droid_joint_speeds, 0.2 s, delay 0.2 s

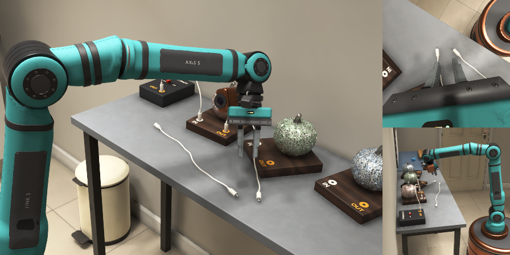R joints 22 5 96 -24 91 -62, 583 -313 961, -35 -30 -89, -66 75 1, 28. Camera -341 -902 1624, 67 57 -48, 66 -75 3

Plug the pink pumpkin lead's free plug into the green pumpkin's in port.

[0.00, 0.00, 0.00, 0.00, 0.00, 0.00, 0.75]
